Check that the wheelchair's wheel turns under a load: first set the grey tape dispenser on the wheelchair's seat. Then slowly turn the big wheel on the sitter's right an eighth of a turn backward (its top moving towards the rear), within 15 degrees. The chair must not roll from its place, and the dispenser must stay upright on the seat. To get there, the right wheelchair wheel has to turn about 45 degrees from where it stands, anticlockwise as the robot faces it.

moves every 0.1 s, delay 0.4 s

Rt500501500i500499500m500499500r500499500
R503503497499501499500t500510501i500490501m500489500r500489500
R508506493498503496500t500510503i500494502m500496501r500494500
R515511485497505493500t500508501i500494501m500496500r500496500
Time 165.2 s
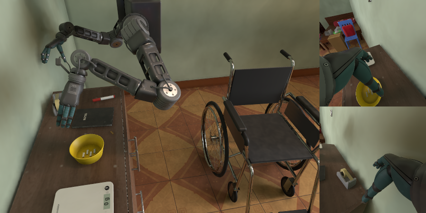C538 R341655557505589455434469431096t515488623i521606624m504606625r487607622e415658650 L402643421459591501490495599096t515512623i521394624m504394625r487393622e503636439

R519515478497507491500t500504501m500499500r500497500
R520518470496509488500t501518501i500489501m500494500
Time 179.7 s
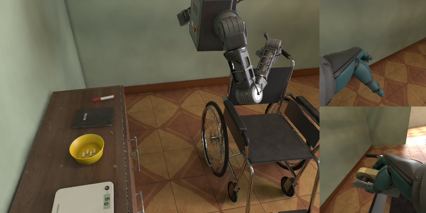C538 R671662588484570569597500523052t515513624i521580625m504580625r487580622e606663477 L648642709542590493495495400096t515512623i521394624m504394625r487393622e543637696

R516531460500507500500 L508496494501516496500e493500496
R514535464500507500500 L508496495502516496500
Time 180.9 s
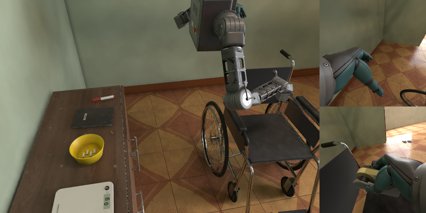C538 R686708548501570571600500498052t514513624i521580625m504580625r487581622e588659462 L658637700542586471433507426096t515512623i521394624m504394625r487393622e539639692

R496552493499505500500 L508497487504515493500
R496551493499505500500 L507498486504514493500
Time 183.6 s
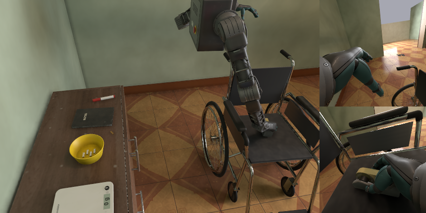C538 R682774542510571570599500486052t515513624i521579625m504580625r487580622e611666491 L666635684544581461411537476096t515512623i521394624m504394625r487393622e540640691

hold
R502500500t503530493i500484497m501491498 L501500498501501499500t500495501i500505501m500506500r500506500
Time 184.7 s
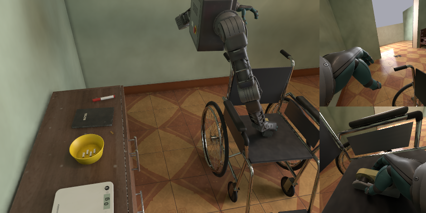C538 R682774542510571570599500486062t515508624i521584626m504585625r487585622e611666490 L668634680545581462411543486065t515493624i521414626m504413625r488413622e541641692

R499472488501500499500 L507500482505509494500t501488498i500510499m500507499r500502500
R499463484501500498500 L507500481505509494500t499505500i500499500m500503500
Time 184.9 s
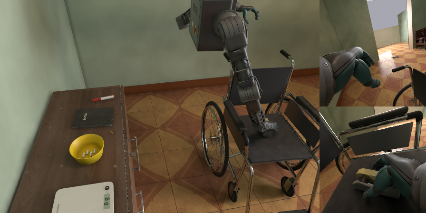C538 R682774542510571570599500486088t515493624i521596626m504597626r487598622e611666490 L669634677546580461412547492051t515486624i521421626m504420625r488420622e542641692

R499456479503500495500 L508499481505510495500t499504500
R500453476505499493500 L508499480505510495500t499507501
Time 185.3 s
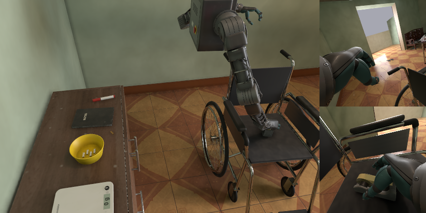C538 R682765539510570571599499486091t515494624i521599626m504599626r487599621e607664480 L672634669547580461416553508037t516477623i521427625m504423625r488422622e545641694

R493463463511501488500 L510499475506509495500
R483466463511502490500 L510499474505509494500
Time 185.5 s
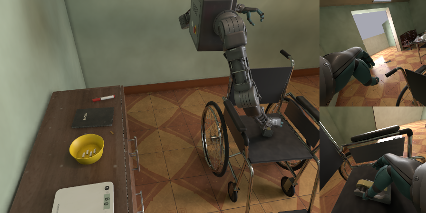C538 R682756534513568572599496486090t515494624i521599626m504599626r487600621e601661471 L674634665547579461419556516043t515481624i521424625m504423625r488422622e547641695

R471470465510504495500 L510498473505509494500
R463474467508505500500 L509498472505509495500
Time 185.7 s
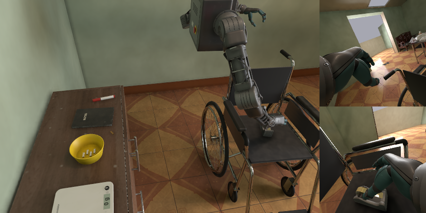C538 R683746528518563575598488486090t515494624i521599626m504599626r487600621e599657463 L676634661548579461423559523045t515483624i521423625m504423625r488422622e550641696

R457477470507506503500 L508497473506509495500
R455479473506506505500e478464474 L508496474506510494500
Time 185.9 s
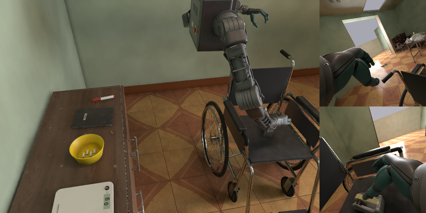C538 R681738521524556580597482484090t515494624i521599626m504599626r487600621e597652456 L678634656548579461426560531045t515483624i521423625m504423625r488422622e553639699

R453481475505506507500e483462476 L508496474506510494500
R452483476505507508500e486461479 L508495474506509495500
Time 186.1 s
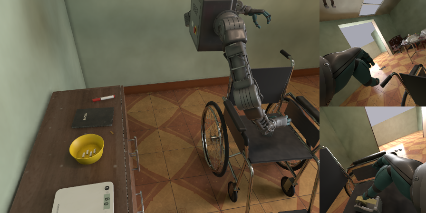C538 R673731512528550582596481479090t515494624i521599626m504599626r487600621e589644447 L680633648549578461432562540045t515483624i521423625m504423625r488422622e559638701

R451485478505507507500 L507495474506509495500
R449488479504507506500 L506494474506509495500
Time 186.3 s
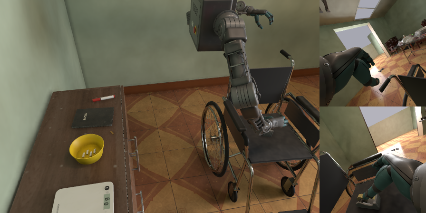C538 R666727507530547583595484475090t515494624i521599626m504599626r487600621e586641444 L682633644549578461436562545045t515483624i521423625m504423625r488422622e561637702

R448491479504507505500 L505494474506509495500
R447494479504508503500 L505493473506509495500
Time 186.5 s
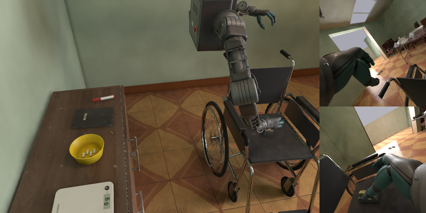C538 R654722501532546583594492468090t515494624i521599626m504599626r487600621e581628437 L684632637550578461444563554045t515483624i521423625m504423625r488422622e568634705

R447498481503509501500 L505493472506509495500
R446503483502509499500 L504492471506509495500
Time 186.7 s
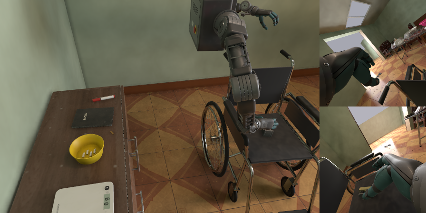C538 R646720497534546582593496464090t515494624i521599626m504599626r487600621e580625435 L685631633550578462448562559045t515483624i521423625m504423625r488422622e571632706

R446508484502509496500 L503492471506509495500
R446514485501510493500 L503492471506508495500
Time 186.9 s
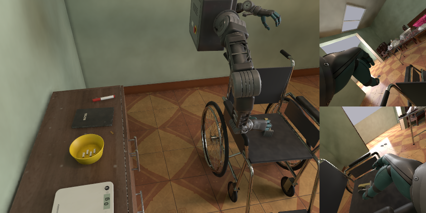C538 R635718493537545582591500459090t515494624i521599626m504599626r487600621e579618433 L686629628550578462455561565045t515483624i521423625m504423625r488422622e576631707

R449523489500510492500 L503492472506508495500
R454532494500510492500 L502492474506507495500
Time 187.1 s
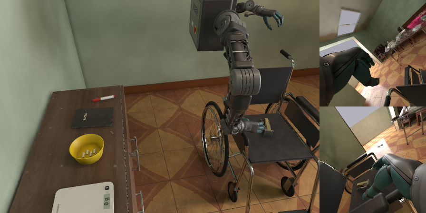C538 R624717489542544580588501453090t515494624i521599626m504599626r487600621e577616432 L687628622550578462461559570045t515483624i521423625m504423625r488422622e582631706

R466541501499508493500 L502493476505507496500
R478547506499506495500 L502494477505506497500
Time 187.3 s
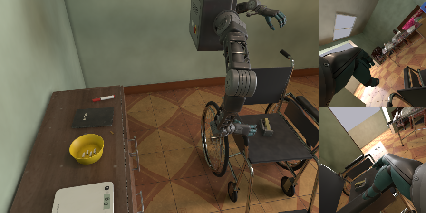C538 R611720484551540576584497445090t515494624i521599626m504599626r487600621e571621434 L688626614551577463469557576045t515483624i521423625m504423625r488422622e591633704

R492547509499504498500 L502494479504505497500
R500543510e497539534 L502494481504505496500
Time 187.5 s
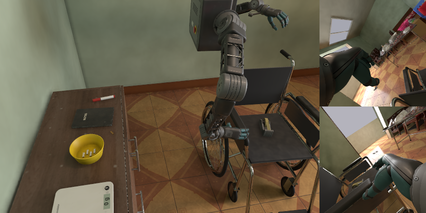C538 R603724483556538573581493441090t515494624i521599626m504599626r487600621e567624436 L688625610552577463474555579045t515483624i521423625m504423625r488422622e594634702

R505536509 L501494484503504497500
R506530508499501501500 L501495486503504498500
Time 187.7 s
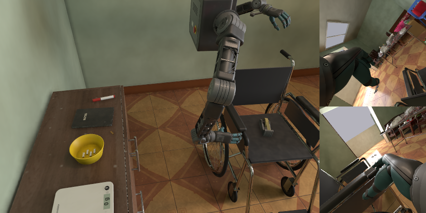C538 R597733483562535570577489437090t515494624i521599626m504599626r487600621e560634443 L688623605552577464479553583045t515483624i521423625m504423625r488422622e600635700

R506524507 L501496488502503498500
R505519506499500501500 L500498490502503498500
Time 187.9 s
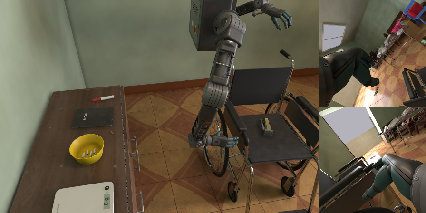C538 R596743485564534568575488435090t515494624i521599626m504599626r487600621e557644451 L689622601552577464484550585045t515483624i521423625m504423625r488422622e604636697

R503510503 L500498494
hold
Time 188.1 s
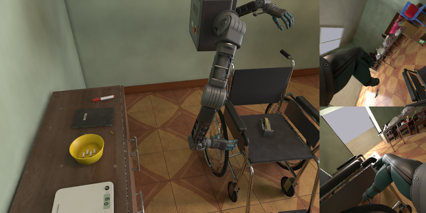C538 R597750487564534568575488435090t515494624i521599626m504599626r487600621e557651458 L689621598553577465487549586045t515483624i521423625m504423625r488422622e608636695

hold
hold
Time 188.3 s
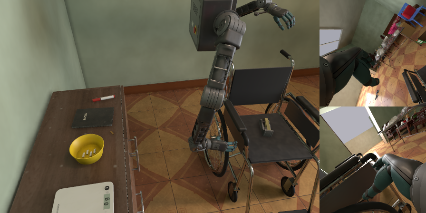C538 R598754489565535568575488435090t515494624i521599626m504599626r487600621e558656463 L689620595553577465490547588045t515483624i521423625m504423625r488422622e611636693

R500501500
R500503500 L500503500
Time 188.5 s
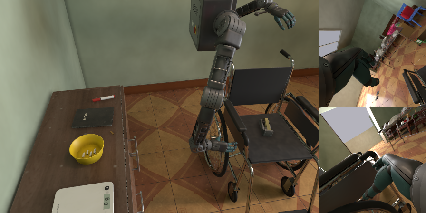C538 R598756489564535568575488435090t515494624i521599626m504599626r487600621e558658466 L689620594554577465491547588045t515483624i521423625m504423625r488422622e612636693

R500507500e501507499 L500507500e500507500
R500512500e501512497 L500513500e500513500
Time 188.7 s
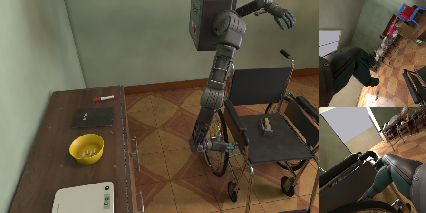C538 R598756489564536568575488435090t515494624i521599626m504599626r487600621e558658466 L689620594554577465491547588045t515483624i521423625m504423625r488422622e612636692

R500517499e500517497 L500517500e501518500
R500521500e500520500 L500521500e500520500
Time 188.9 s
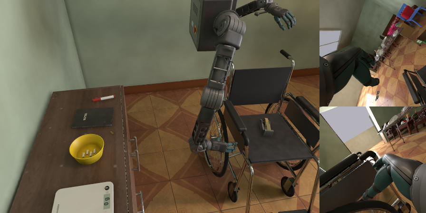C538 R598756489564536568575488435090t515494624i521599626m504599626r487600621e558658466 L689620594554577465491547588045t515483624i521423625m504423625r488422622e612636692

R500525501e501525504 L500525500e498523500
R500528501e501527508 L500528500e497524500
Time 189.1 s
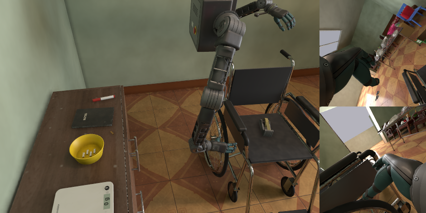C538 R598758489564536568575488435090t515494624i521599626m504599626r487600621e559659466 L689622594554577465491547588045t515483624i521423625m504423625r488422622e612637693

R500525499e501525504 L500525500e498523500
R500522500e500522500 L500522500e500522500
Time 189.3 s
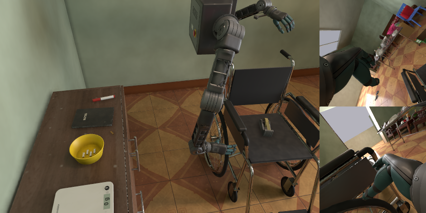C538 R598762489564536568575488435090t515494624i521599626m504599626r487600621e559663466 L689626594554577465491547588045t515483624i521423625m504423625r488422622e612641693

R500521499e500520498 L500520500e500521500
R500522500e499521500 L500521500e500522500
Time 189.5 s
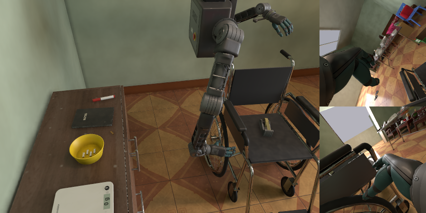C538 R598768489564536568575488435090t515494624i521599626m504599626r487600621e559668467 L689632594553577465491547588045t515483624i521423625m504423625r488422622e612646693

R500523500e500522501 L500522500e500522500
R500521501e500521499 L500521500e500522500
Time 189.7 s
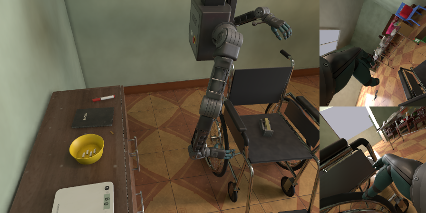C538 R598773489564536568575488435090t515494624i521599626m504599626r487600621e559674468 L689637594553577465491547588045t515483624i521423625m504423625r488422622e611651693

R500521500e500521499 L500522500e500521500
R500521499e500520498 L500520500e500521500
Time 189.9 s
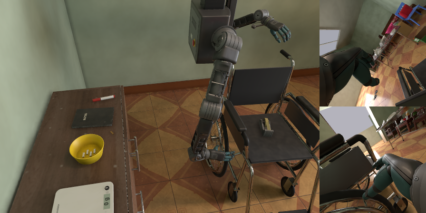C538 R598777489564536568575488435090t515494624i521599626m504599626r487600621e559678468 L689641594554577465491547588045t515483624i521423625m504423625r488422622e611655693

R500522500e500522500 L500522500e500522500
R500522500e500522500 L500522500e500522500
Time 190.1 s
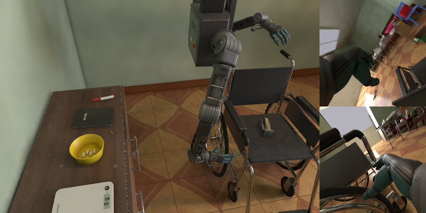C538 R598783489564536568575488435090t515494624i521599626m504599626r487600621e559685468 L689647594554577465491547588045t515483624i521423625m504423625r488422622e611662693

R500523500e500522501 L500523500e500522500
R500522500e500522500 L500522500e500522500
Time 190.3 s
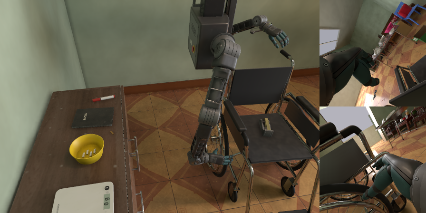C538 R598786489564536568575488435090t515494624i521599626m504599626r487600621e559687468 L689650594554577465491547588045t515483624i521423625m504423625r488422622e611664693

R500521500e500521499 L500521500e500522500
R500520500e500520498 L500520500e501521500
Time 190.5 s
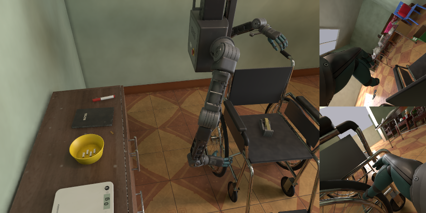C538 R598791489564536568575488435090t515494624i521599626m504599626r487600621e559692468 L689655594554577465491547588045t515483624i521423625m504423625r488422622e611669693

R500521500e499520498 L500520500e501521500
R500522500e499521499 L500522500e500522500
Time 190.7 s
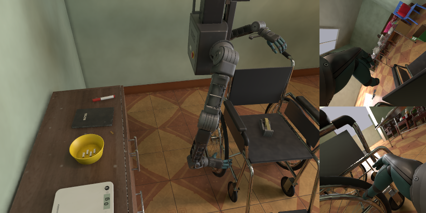C538 R598796489564536568575488435090t515494624i521599626m504599626r487600621e559697468 L689660594554577465491547588045t515483624i521423625m504423625r488422622e611674693

R500522500e500522500 L500523500e500523500
R500522500e500522500 L500522500e500522500
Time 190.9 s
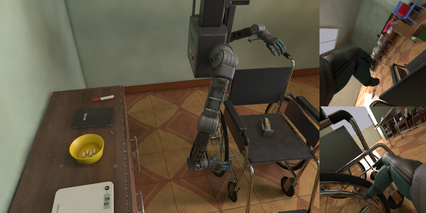C538 R598800489564536568575488435090t515494624i521599626m504599626r487600621e559701468 L689664594554577465491547588045t515483624i521423625m504423625r488422622e611678693

R500519500e500519496 L500519500e501521500
R500515500e499515491 L500514500e503519500
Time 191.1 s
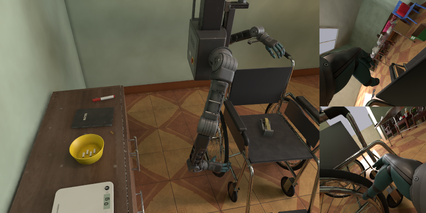C538 R598805489564536568575488435090t515494624i521599626m504599626r487600621e559705468 L689668594554577465491547588045t515483624i521423625m504423625r488422622e611683693

R500510500e499510493 L500509500e502513499
hold
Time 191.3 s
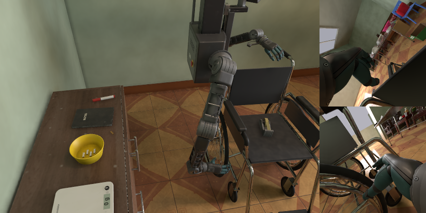C538 R598809489564536568575488435090t515494624i521599626m504599626r487600621e559710468 L689673594554577465491547588045t515483624i521423625m504423625r488422622e611687693

R500501500
hold
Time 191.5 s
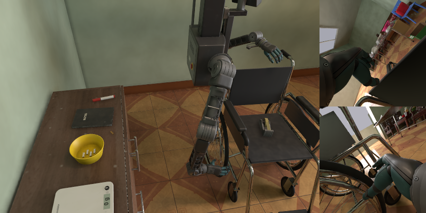C538 R598813489564536568575488435090t515494624i521599626m504599626r487600621e559714467 L689677594554577465491547588045t515483624i521423625m504423625r488422622e612692693

hold
hold
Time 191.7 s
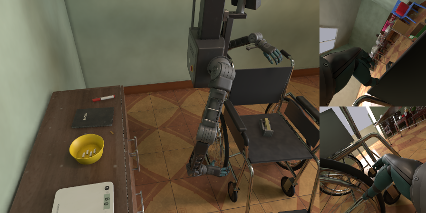C538 R598815489564536568575488435090t515494624i521599626m504599626r487600621e559717465 L689678594554577465491547588045t515483624i521423625m504423625r488422622e612695693

R504503505 L499508499t500497500i500503500m500502500r500503500
R508505511 L499515499t501493499m500501500
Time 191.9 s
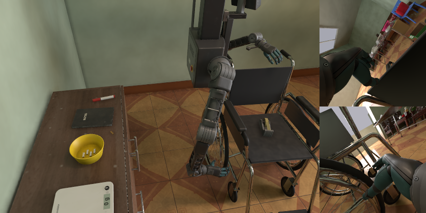C538 R598815489564536568575488435090t515494624i521599626m504599626r487600621e559717465 L689678594554577465491547588045t515483624i521423625m504423625r488422622e612695693

R512508517 L499521499t500498500m500502500r500502500
R514509519499500500500 L499523500t501492499i500503500m500502500
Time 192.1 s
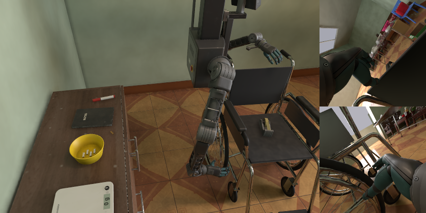C538 R598815489564536568575488435090t515494624i521599626m504599626r487600621e559717466 L689678594554577465491547588045t515483624i521423625m504423625r488422622e612695693

R514509519 L498523499t500502500i500499500m500499500
R512507516 L498520499i500499500m500500501
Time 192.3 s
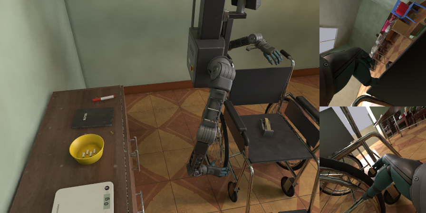C538 R600816491564536568575488435090t515494624i521599626m504599626r487600621e559718467 L689681594553577465491547588041t515481624i521425625m504424625r488424622e611696693

R509506512 L499516499t499504501
R507504509 L500513499m500501500
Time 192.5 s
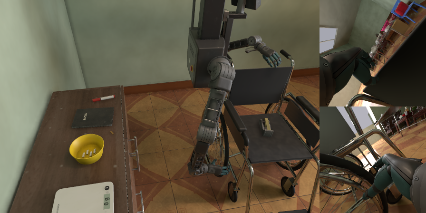C538 R603818495564536568575488435090t515494624i521599626m504599626r487600621e560719469 L689686594554577465491547588038t515479624i521426625m504425625r488425622e609697693

R504502505
R502501502 L500502500
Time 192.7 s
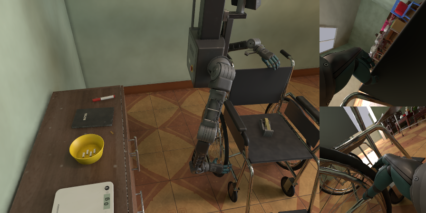C538 R605819498564536567575487435090t515494624i521599626m504599626r487600621e561720470 L689689594554577465491547588037t515478624i521426625m504425625r488425622e608698693

hold
hold
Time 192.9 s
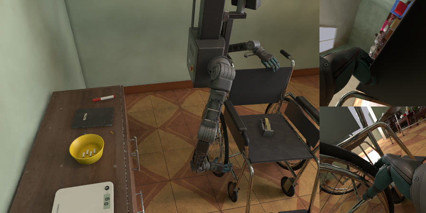C538 R607820501564536567575487435090t515494624i521599626m504599626r487600621e562722473 L689693594554577465491547588041t515481624i521425625m504425626r488425622e606699693

Rt500505500i500496500m500496500r500494500 Lt500494500i500504500m500504500r500505500
hold
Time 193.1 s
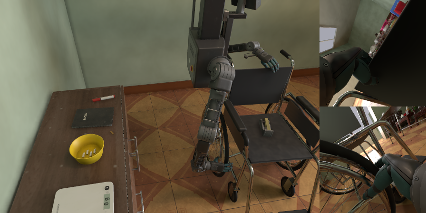C538 R607820501564536567575487435090t515494624i521599626m504599626r487600621e562722473 L689694593554577465491547588040t515481625i521425625m504426625r488425622e606700693

Rm500496500r500494500 Li500504500m500504500r500505500
Rt500504500i500497500m500496500r500494500 Lt500495500i500504500m500504500r500505500
Rt500505500i500497500m500496500r500494500 Lt500495500i500504500m500504500r500505500
